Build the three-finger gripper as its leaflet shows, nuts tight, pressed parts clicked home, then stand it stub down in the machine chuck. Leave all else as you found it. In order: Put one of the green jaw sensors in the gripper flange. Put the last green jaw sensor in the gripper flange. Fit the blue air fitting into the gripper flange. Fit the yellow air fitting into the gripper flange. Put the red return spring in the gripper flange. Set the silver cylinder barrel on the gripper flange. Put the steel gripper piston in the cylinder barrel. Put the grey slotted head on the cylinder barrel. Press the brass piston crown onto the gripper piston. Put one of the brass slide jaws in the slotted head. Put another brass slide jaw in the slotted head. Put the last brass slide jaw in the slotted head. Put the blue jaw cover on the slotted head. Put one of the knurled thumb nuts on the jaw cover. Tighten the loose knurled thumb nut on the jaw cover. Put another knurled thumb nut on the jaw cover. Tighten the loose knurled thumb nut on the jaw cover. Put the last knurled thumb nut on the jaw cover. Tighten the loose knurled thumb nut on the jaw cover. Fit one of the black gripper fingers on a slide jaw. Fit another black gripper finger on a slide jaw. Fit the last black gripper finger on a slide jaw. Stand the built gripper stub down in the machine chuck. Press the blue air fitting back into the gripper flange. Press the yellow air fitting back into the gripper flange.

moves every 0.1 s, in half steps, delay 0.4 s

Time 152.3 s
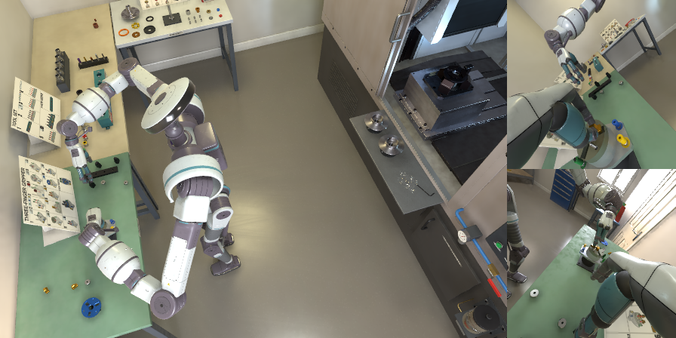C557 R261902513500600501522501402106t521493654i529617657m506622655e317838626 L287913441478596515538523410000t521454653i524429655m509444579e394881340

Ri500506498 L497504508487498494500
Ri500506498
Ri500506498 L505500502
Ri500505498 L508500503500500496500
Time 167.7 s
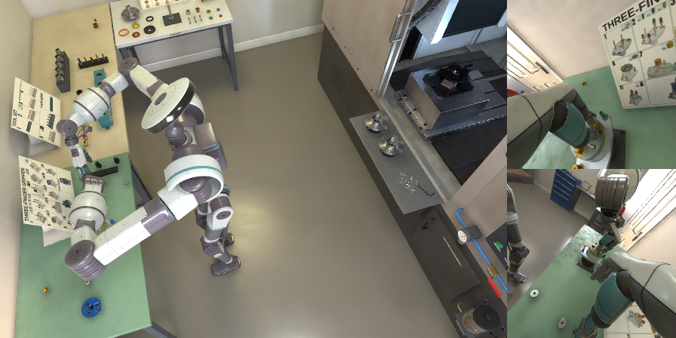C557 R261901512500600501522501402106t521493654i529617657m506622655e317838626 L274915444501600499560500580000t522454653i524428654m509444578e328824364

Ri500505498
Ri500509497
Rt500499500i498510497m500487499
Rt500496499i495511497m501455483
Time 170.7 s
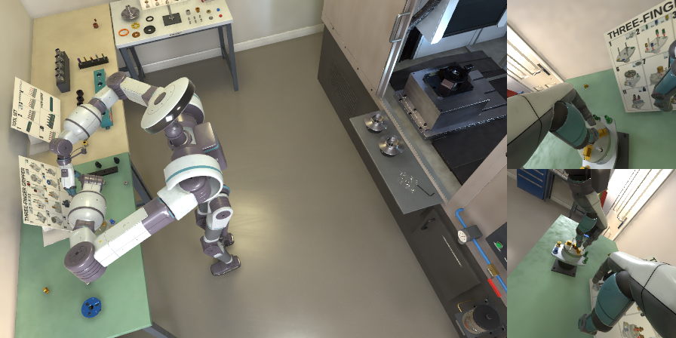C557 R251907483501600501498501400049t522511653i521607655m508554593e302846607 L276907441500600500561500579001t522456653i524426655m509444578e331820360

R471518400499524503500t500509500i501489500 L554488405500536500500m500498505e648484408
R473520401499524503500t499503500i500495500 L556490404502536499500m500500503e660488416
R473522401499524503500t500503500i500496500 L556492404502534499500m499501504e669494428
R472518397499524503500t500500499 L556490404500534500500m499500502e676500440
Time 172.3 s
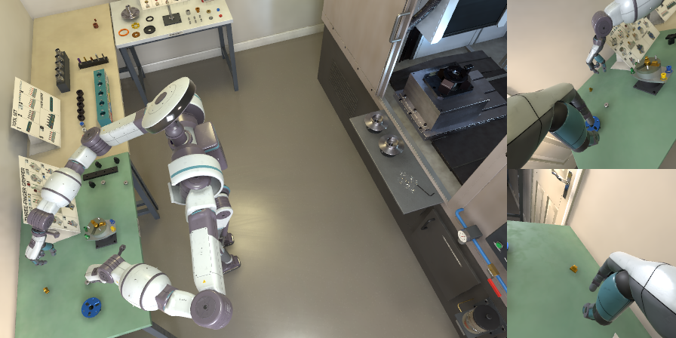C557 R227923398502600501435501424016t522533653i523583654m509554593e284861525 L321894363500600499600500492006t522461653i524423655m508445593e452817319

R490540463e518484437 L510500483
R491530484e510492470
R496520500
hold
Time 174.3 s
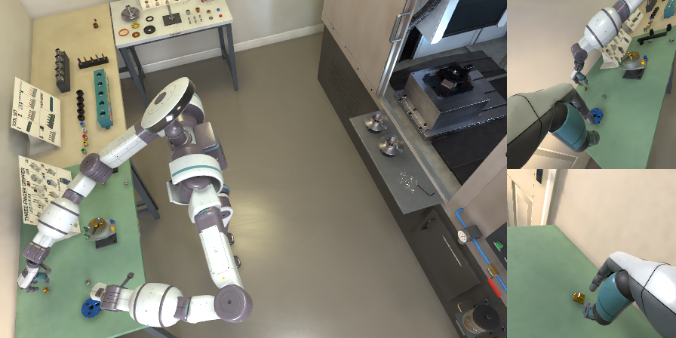C557 R220937371501600500420501440016t522533653i523583655m509554593e294859486 L331892346500600500595499470006t522461653i524423655m508445593e466822323

hold
hold
hold
hold
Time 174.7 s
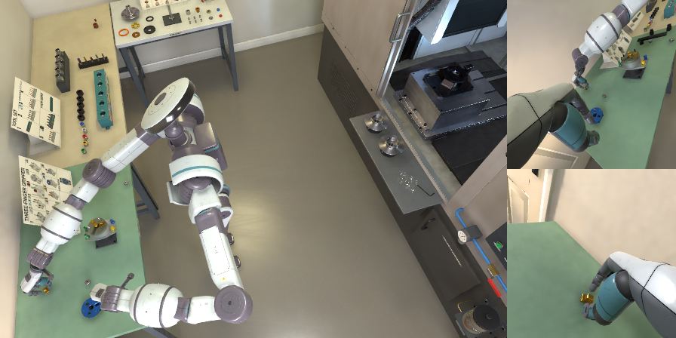C557 R221942368501600500418501443016t522533653i523583655m509554593e298860481 L331892345500600500595500470006t522461653i524423655m508445593e466822323

hold
hold
hold
hold
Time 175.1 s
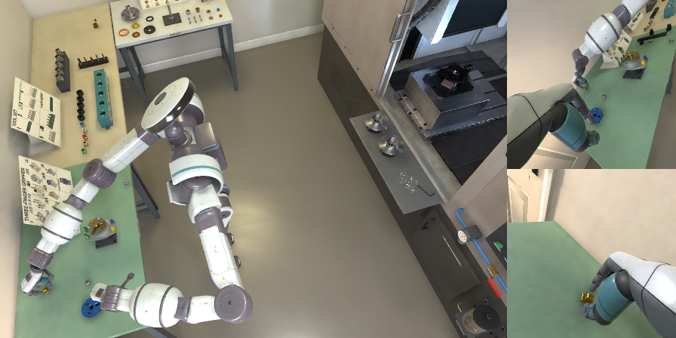C557 R221942368501600500418501443016t522533653i523583655m509554593e298860481 L331892345500600500595500470006t522461653i524423655m508445593e466822324

Rt500503500i500498500
Rt500504500i500496500
hold
Rt499503500i500496500
Rt499503500i500496500
Rt500503500
Rt500503500i500496500
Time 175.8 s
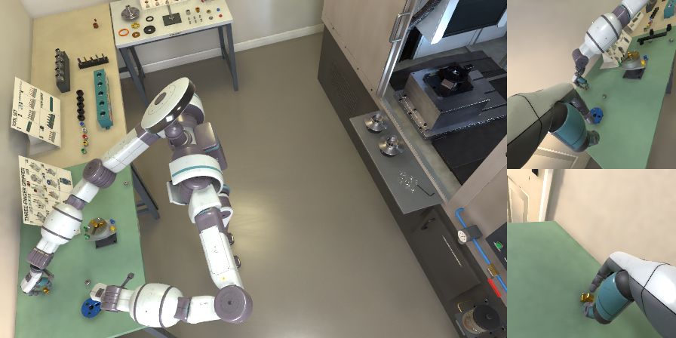C557 R221942368501600500418501443012t522535653i523581655m509554593e298860481 L331892345500600500595500470006t522461653i524423655m508445593e466822323

Rt500503500i500496500
Rt500503500i500496500
Rt500503500i500496500
Rt500503500i500496500
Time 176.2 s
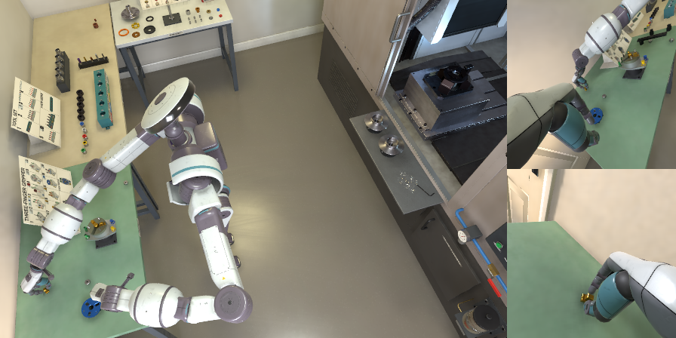C557 R221942368501600500418501443006t521539653i524576655m509554593e298860481 L331892345500600500595500470006t522461653i524423655m508445593e466822323

Rt500503500i501495500
Rt500499500i500497500
Rt500503499i500497499
Rt501507498i501493497m500500496
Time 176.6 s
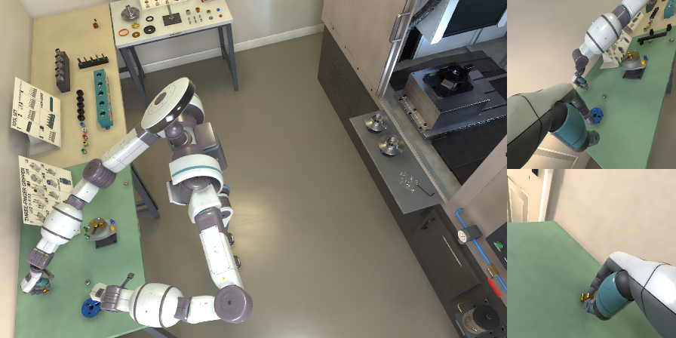C557 R221942368501600500418501443001t521542653i524572655m509554593e298860481 L331892345500600500595500470006t522461653i524423655m508445593e466822323

R500500500t501511497i501491496
R500496500m500500496
R500492500m500500496
R501484504m500500496
R506474510m500500496
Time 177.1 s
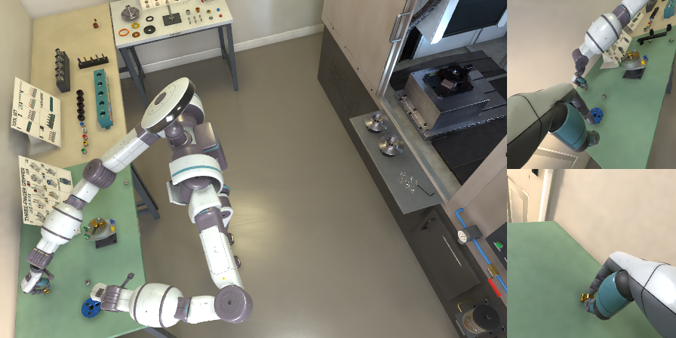C557 R221942368501600500418501443000t521543653i524569655m509554592e298860481 L331892345500600500595500470006t522461653i524423655m508445593e466822323

R519464527500508500500m500500496
R540456546500518500500
R554456565502526499500m500500496e459500596
R561458570502530499500e465498590
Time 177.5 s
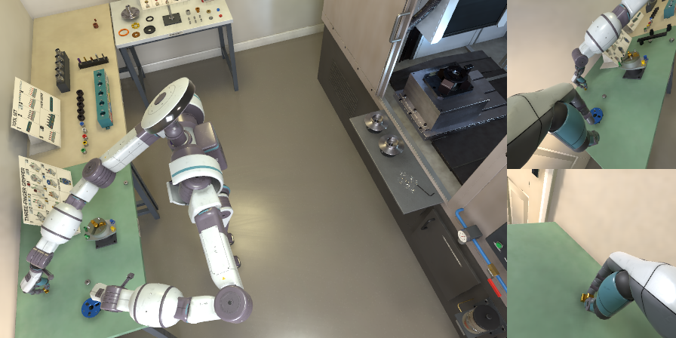C557 R222940368500600500418500443000t521544653i524569654m509555586e297860482 L331892345500600500595500470006t522461653i524423655m508445593e466822324

R562460570501532497500e475500577
R562462570503530497500m500501498e484504567
R562460570503530497500e487502559
R562462570503530497500e490502551
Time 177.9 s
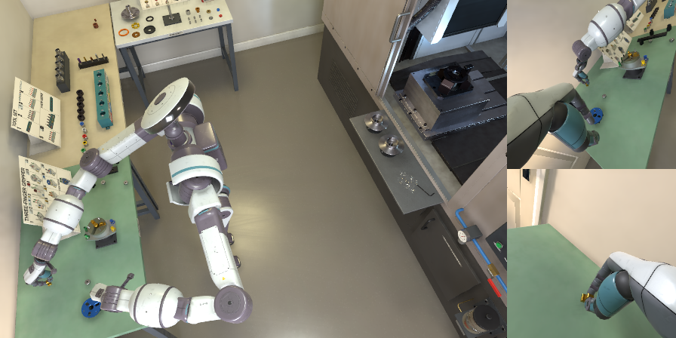C557 R227933375499600500413499451000t521544653i524569654m509555582e290860499 L331892345500600500595500470006t522461653i524423655m508445593e466822324

R561464572504530499500e493504546
R561462570504530499500e494502539
R562460570503532497500e496502534
R562460570505532496500
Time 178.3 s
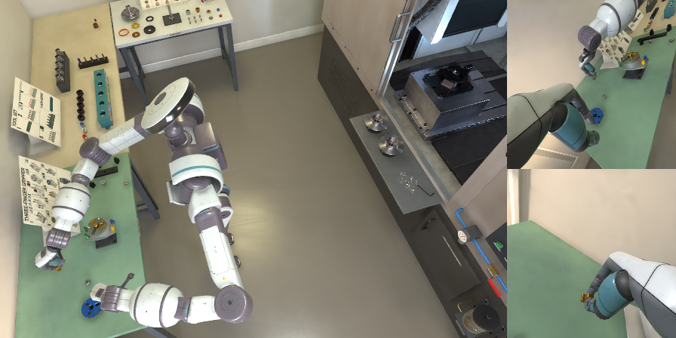C557 R242923392499600499403499474000t521544653i524569654m509556579e285861515 L331892345500600500595500470006t522461653i524423655m508445593e466822324

R562462570506530498500
R562464570504530499500
R561464570504530499500e500504522
R562464570504532499500e487472520
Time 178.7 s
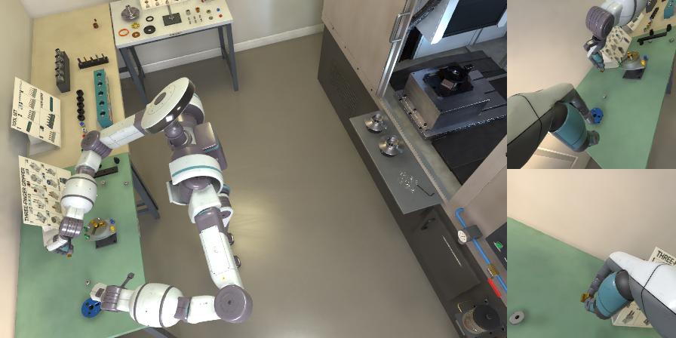C557 R255915407499600498400499496000t521544653i524569654m509556579e284862525 L331892345500600500595500470006t522461653i524423655m508445593e466822324

R558482565506526498500e482456520
R547508552505516496500e487468522
R531530535505508496500e491480516
R513536516e489476504
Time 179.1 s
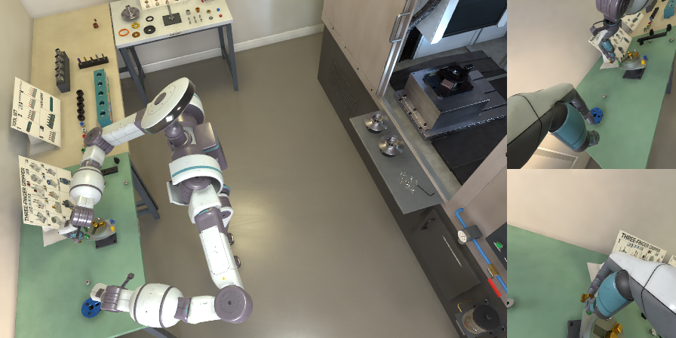C557 R268906422499600498402499518000t521544653i524569654m509556579e285864532 L331892345500600500595500470006t522461653i524423655m508445593e466822324

R503524503e490474497
Re495486498
R502502499
hold
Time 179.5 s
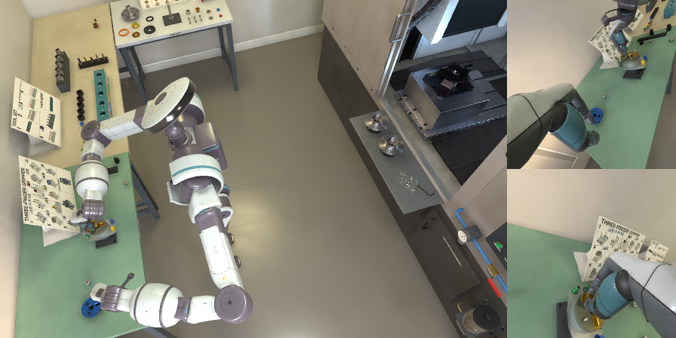C557 R278907434499600499405499531000t521544653i524569654m509556579e282858537 L331892345500600500595499470006t522461653i524423655m508445593e466822323

hold
R499502498506500504500e494484485
R500504496516500513500e487458458
R504502490523500521500t502509497e481420426
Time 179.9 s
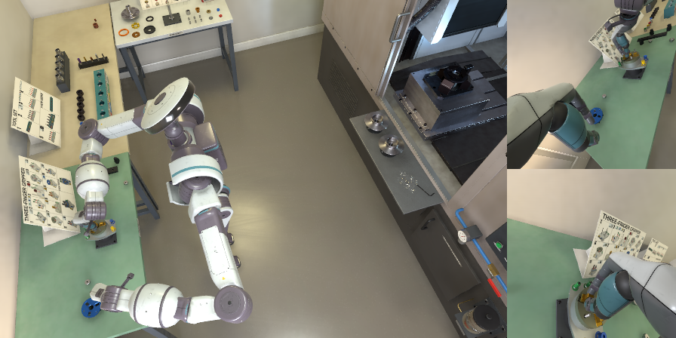C557 R279910434500600500405500531000t521544653i524569654m509556579e281855537 L331892345500600500595500470006t522461653i524423655m508445593e466822323

R508502488527500524500e480384402
R506502493523500519500e488390412
R502504499513500510500e496432448
R503504501e497466477
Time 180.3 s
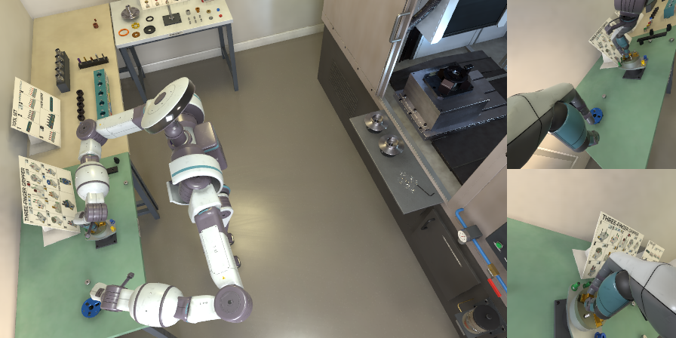C557 R278910434496600505405494531000t521544653i524569654m509556579e279851533 L331892346500600500595499470006t522461653i524423655m508445593e466822324

R505502502e498478486
R503500501497500493500e497472497
R495500498494502481500e495474519
R489504500495502472500e494478533
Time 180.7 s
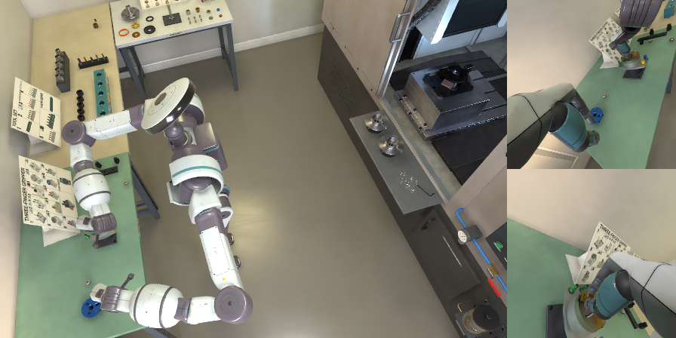C557 R279911433482596520407477529000t522544652i524569654m509556579e277832517 L331892345500600500595500470006t522461653i524423655m508445593e466822323

R488504503494502470500e493472531
R488504503493502477500e494472524
Re496484512
R497500499
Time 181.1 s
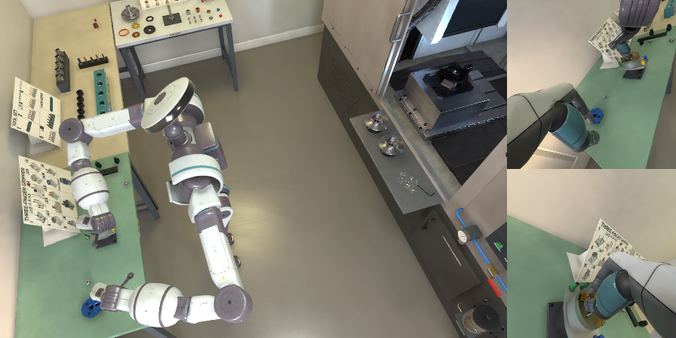C557 R279912433488598518406483530000t522544652i524569654m509556579e276826517 L331892345500600500595500470006t522461653i524423655m508445593e466822324

R498500494
R498500494492500501500
R501502502482500503500
R501504508478500504500
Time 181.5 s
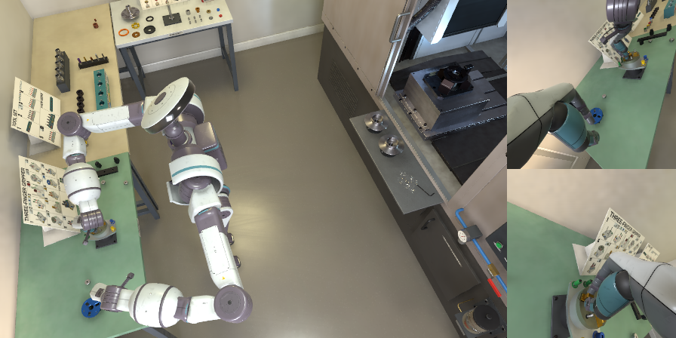C557 R278913434504599515405499531000t522544652i524570654m509556579e275822521 L331892345500600500595500470006t522461653i524423655m508445593e466822323

R499506509481500506500
R500506506488500503500
R501504504
R501502502
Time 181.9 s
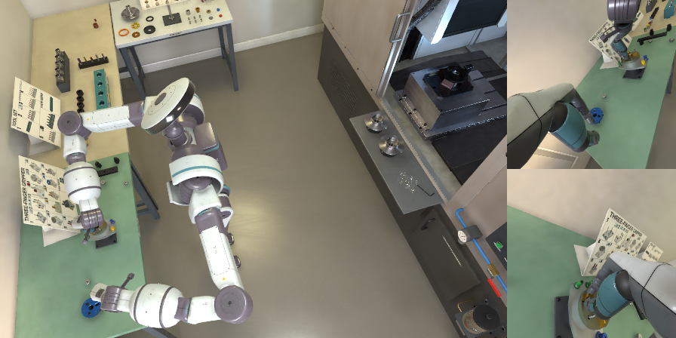C557 R278913433503600509405500531000t521544652i524570654m509556579e275823524 L331892345500600500595500470006t522461653i524423655m508445593e466822323

hold
hold
hold
Lt499502500i500497501m500500501
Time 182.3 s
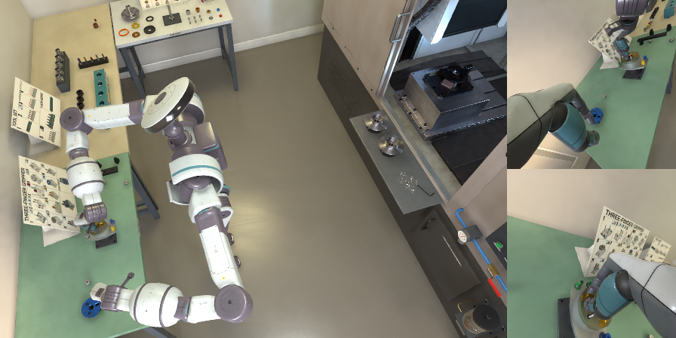C557 R278914434501600500405501531000t522544652i524569654m509556579e274824530 L331892345500600500595500470006t522461653i524423655m508445593e466822324

Lt499513502i500484503m500499514
Lt499530503i501468503m499489538
Lt500543500i504464500m498454555
Lt501536498i506467497m498429545
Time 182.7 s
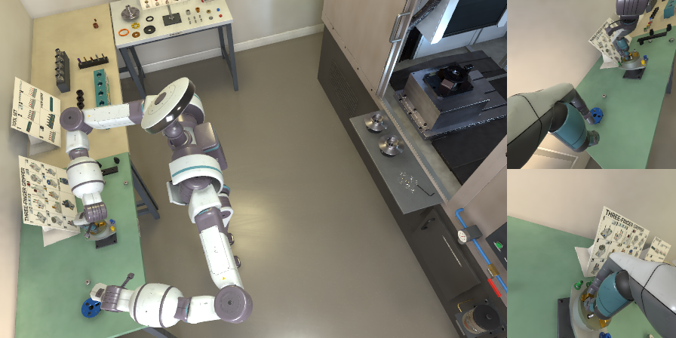C557 R278914434501600500405501531000t522544652i524569654m509556579e274824530 L331892345500600500595500470006t522461653i524423655m508445593e466822323

Lt501526495i505477495m499437522
Li503487497m500470503
Lt500506498m500489499
Lm500496500
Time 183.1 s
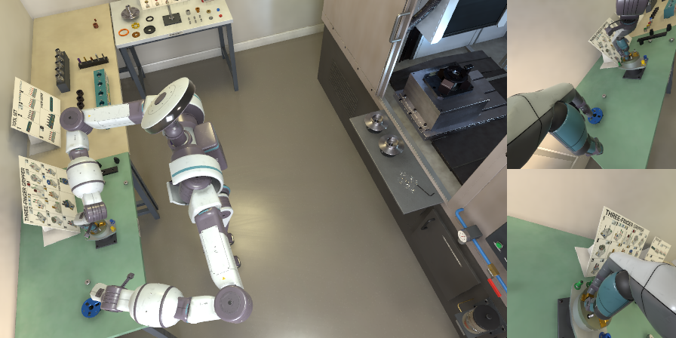C557 R278914434501600500405501531000t522544652i524569654m509556579e274824530 L331892345500600500595500470055t521488656i525393658m507433632e466822323

hold
hold
hold
hold
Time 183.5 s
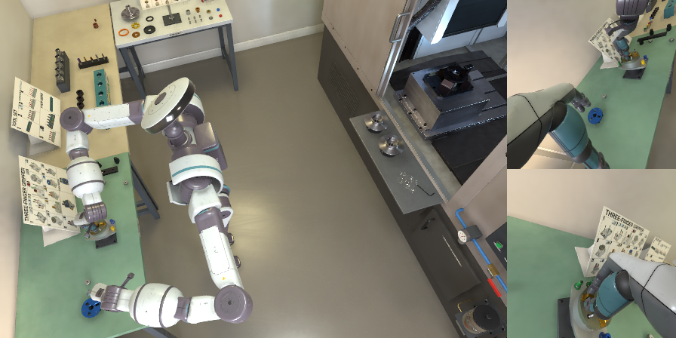C557 R278914434501600500405501531000t522544652i524569654m509556579e274824530 L331892345500600500595500470119t522513652i530370653m506374654e466822323

Rt501505499i501495499 L493486499501508502500t500495502i500503501m500504500
Rt500499500i500499500 L482478499501516502500t500493502i500501500m500501500
Ri500501500 L461506499500524500500t500490503i500503501m500501500
R498500501 L441544498499530498500t500499500m500502500
R497486499t500500499i500501500 L430564498499534498500i500503501m500503500
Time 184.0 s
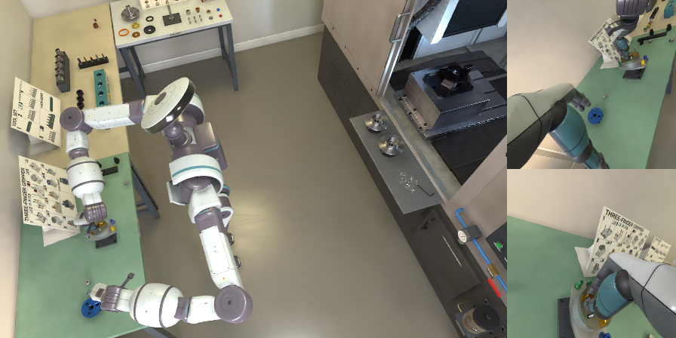C557 R278914434501600500405501531000t522544652i524569654m509556579e274824530 L331892345500600500595500469119t521514652i530370653m506370654e466822323

R497464497t500499500i499502500e499474503 L428566497500536500500
R499438498t500497500i499503500e498458505 L433566499501536502500
R503422501i499505500m500499505e499454507 L437566499501534502500
R503428501500500500500t500498501e499460509 L440568500500534500500
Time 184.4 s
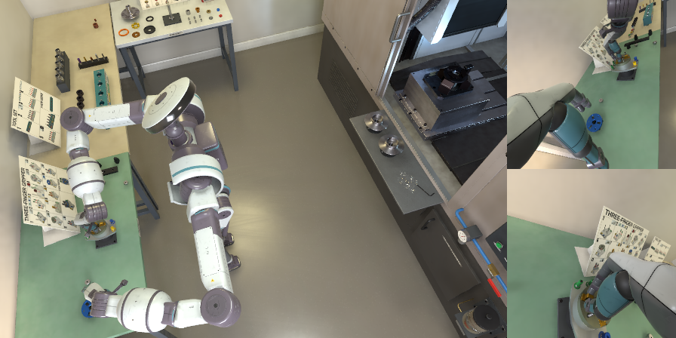C557 R278914434501600500405501531001t521542653i524571655m509556579e274824530 L322895345500600500587500451114t522507654i530373654m506373654e455818320

R501444502i499503500m500499510 L435566498498534501500
R497474510501496493500i500502500m500500506 L433568499498534501500e382510506
R493498520502490488500m500501505 L433570499498534501500e378520512
R488510535500482485500m500500503 L431566500498536501500
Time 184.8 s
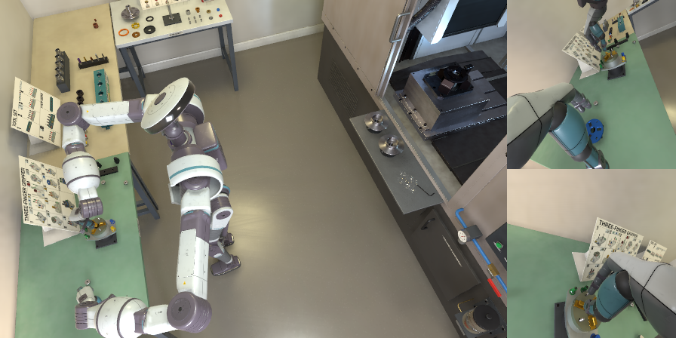C557 R278901434500600500405500531005t521540652i524575655m509555581e274817532 L308909345500600501572501430114t521509653i530375655m506374654e431814316

R486510545500476478500t500499500m500500503 L434562501498534501500
R485510554499474477500e506498590 L444556501498530501500
R486510555496472480500m500500502e509496593 L452548500498526501500
R488508556495472483500m500500502 L465536499498518501500
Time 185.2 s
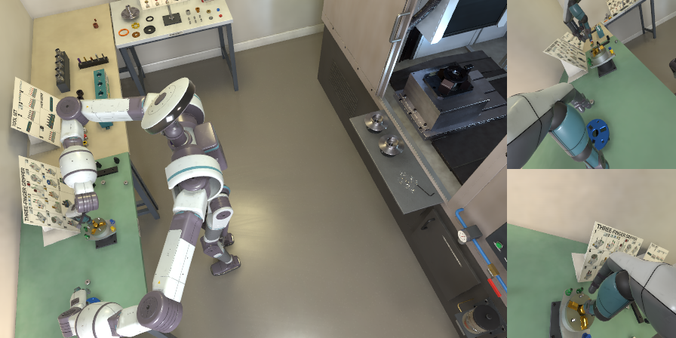C557 R277896437505600501404505526007t521539653i524577655m509555589e274813536 L294924344500600501552501414114t521509653i530375655m506374654e405816317

R487506559495470483500 L478526500500512500500
R485502560491470484500 L488512498
R486500562490470487500
R486500566490468491500e534500601
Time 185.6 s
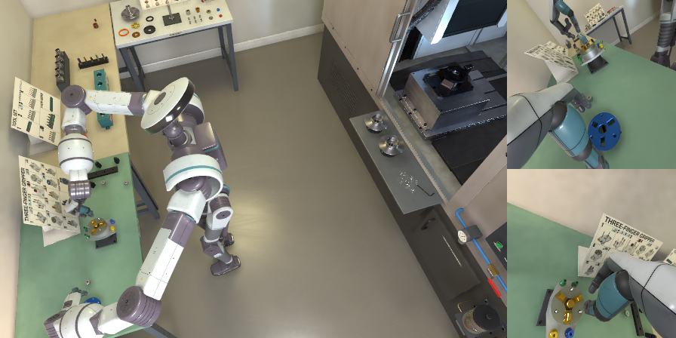C557 R275898448520598503402520507007t521538653i524577655m509554592e275813553 L282935344500600501532501405114t521509653i530375655m506374654e384825323

R484498569489468494500e538496601
R483494571488468498500e545498602
R482494574489468500500e549502601
R481490577488468503500e555502601 L500498500
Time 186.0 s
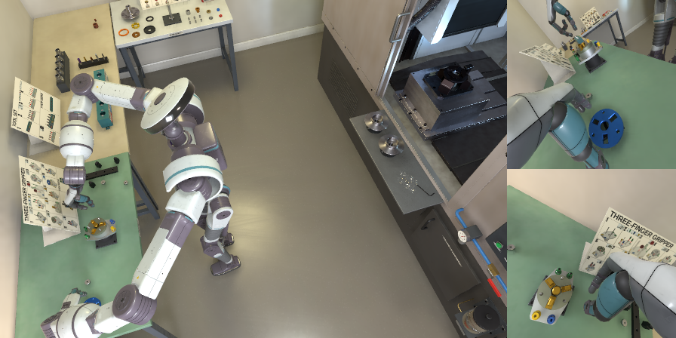C557 R273899459529596504405529487007t521538653i524577655m509554593e279814574 L280937344500600501528501404114t521509653i530375655m506374654e379828325

R484490578488470507500e561502598
R485488579489470511500e566502594
R483484580490470513500e568500589
R485484579491472514500e571500586
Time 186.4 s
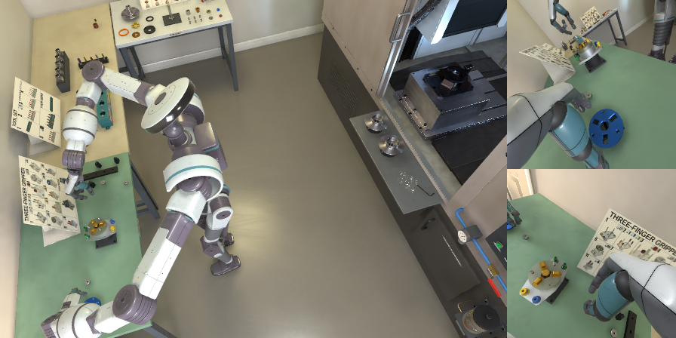C557 R269897475529596504413528460007t521538653i524577655m509554593e288814594 L280937344499600501529501404114t521509653i530375655m506374654e379828325

R485484579491474516500e576502582
R482478578493474520500e577500575
R486476577494476522500e579500567
R491484564497482519500
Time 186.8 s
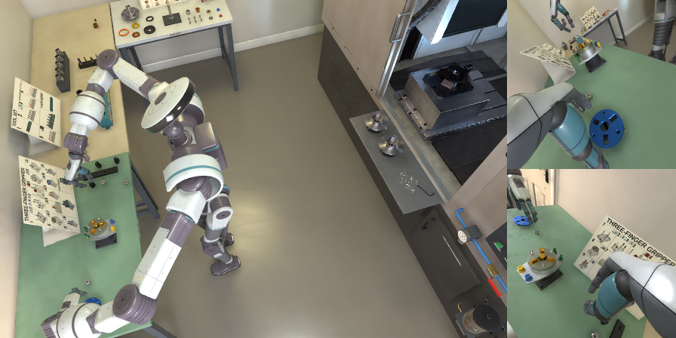C557 R265895492520598503423518439007t521538653i524577655m509554593e302814614 L280937344499600501529501404114t521509653i530375655m506374654e379828325

R492488544497488514500
R494512522499492507500
R497536508501498502500
R498548501
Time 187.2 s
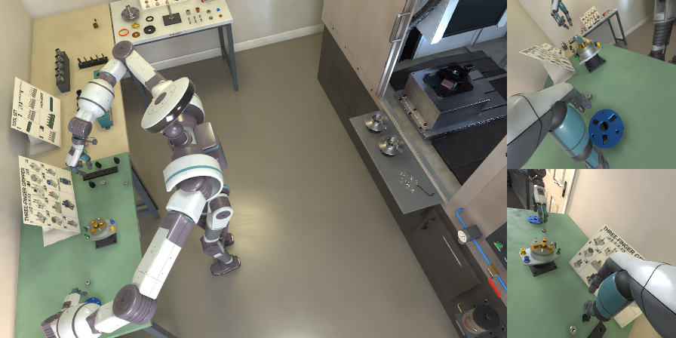C557 R262891506507600501432505427007t521538653i524577655m509554593e318814630 L280937344500600501529501404114t521509653i530375655m506374654e379828325

R499548498
R500540500
R503528501
hold
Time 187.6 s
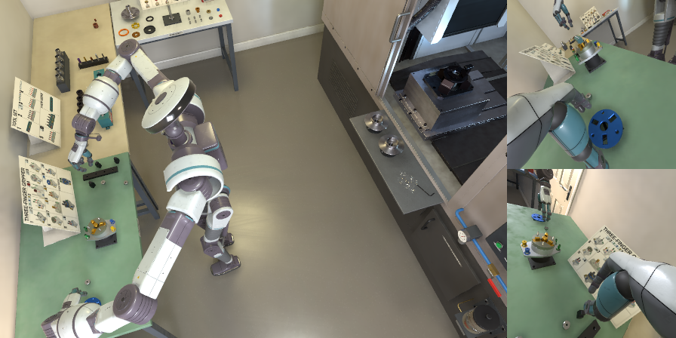C557 R261894513500600500437500423007t521538653i524577655m509554593e324815635 L280937344500600501529501404114t521509653i530375655m506374654e379828325

R500504500
hold
hold
L509506505
